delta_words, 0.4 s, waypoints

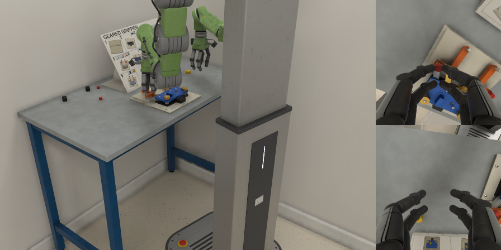R 59 687 1888, -1 100 0, -51 -1 -86, 48, tips 18 -32 147, 18 32 147, -18 31 146, -18 -31 147. L -174 708 1642, 0 100 0, 15 0 99, 12, tips 18 14 147, 18 -14 147, -18 -9 146, -18 10 146. Base. Camera 776, 0 48 88, 100 1 0

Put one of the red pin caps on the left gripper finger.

R right 0 open 1t500500500i500501500m500500500r500500500 L down 9 near 2 close 12t500498499i500504498m500500500r500500500 B500500500
